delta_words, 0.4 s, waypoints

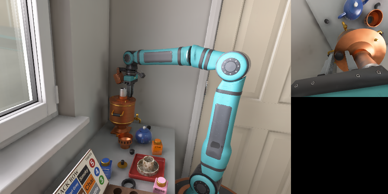R -72 318 1045, 0 100 0, -34 0 -94, 34. Camera 558, 2 30 95, 100 -8 0

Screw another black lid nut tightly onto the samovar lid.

R up 160 cw 1
